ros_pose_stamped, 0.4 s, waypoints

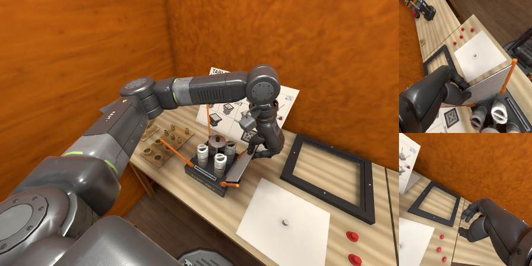R 426 -265 1141, 0 0 -100, 96 -27 0, 20, tips 15 29 124, 24 64 125, 6 64 125, -10 40 66, -21 40 59. L 413 50 1005, 4 33 -94, 0 94 33, 0, tips 15 -38 124, 24 -50 125, 6 -51 125, -10 -43 56, -22 -42 51. Base. Head 30 43. Camera 80 40 1393, 60 37 -71, 50 -86 -2
right_pose: {position: {x: 0.4258, y: -0.2652, z: 1.1410}, orientation: {x: -0.796, y: -0.605, z: -0.001, w: 0.000}}
right_gripper: {position: 0.0198}
right_thumb: {thumb_x: 0.0151, thumb_y: 0.0293, thumb_z: 0.1244}
right_index: {index_x: 0.0237, index_y: 0.0641, index_z: 0.1254}
right_middle: {middle_x: 0.0063, middle_y: 0.0642, middle_z: 0.1250}
right_ring: {ring_x: -0.0102, ring_y: 0.0403, ring_z: 0.0658}
right_little: {little_x: -0.0213, little_y: 0.0395, little_z: 0.0590}
left_pose: {position: {x: 0.4127, y: 0.0498, z: 1.0051}, orientation: {x: 0.005, y: 0.986, z: 0.167, w: 0.019}}
left_gripper: {position: 0.0000}
left_thumb: {thumb_x: 0.0150, thumb_y: -0.0377, thumb_z: 0.1244}
left_index: {index_x: 0.0235, index_y: -0.0495, index_z: 0.1253}
left_middle: {middle_x: 0.0057, middle_y: -0.0512, middle_z: 0.1248}
left_ring: {ring_x: -0.0102, ring_y: -0.0428, ring_z: 0.0560}
left_little: {little_x: -0.0219, little_y: -0.0419, little_z: 0.0506}
base: {forward: 0.0000, left: 0.0000, turn_left: 0.000}
head: {pan: 0.530, tilt: 0.758}

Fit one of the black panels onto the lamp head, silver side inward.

right_pose: {position: {x: 0.4260, y: -0.2650, z: 1.1409}, orientation: {x: -0.796, y: -0.605, z: 0.000, w: 0.000}}
right_thumb: {thumb_x: 0.0150, thumb_y: 0.0294, thumb_z: 0.1244}
right_ring: {ring_x: -0.0103, ring_y: 0.0402, ring_z: 0.0656}
right_little: {little_x: -0.0217, little_y: 0.0396, little_z: 0.0582}
left_pose: {position: {x: 0.4128, y: 0.0514, z: 1.0018}, orientation: {x: 0.005, y: 0.986, z: 0.167, w: 0.019}}
left_thumb: {thumb_x: 0.0150, thumb_y: -0.0366, thumb_z: 0.1244}
left_index: {index_x: 0.0235, index_y: -0.0505, index_z: 0.1254}
left_middle: {middle_x: 0.0058, middle_y: -0.0522, middle_z: 0.1248}
left_ring: {ring_x: -0.0105, ring_y: -0.0423, ring_z: 0.0558}
left_little: {little_x: -0.0212, little_y: -0.0411, little_z: 0.0513}
base: {forward: 0.0000, left: 0.0001, turn_left: 0.000}
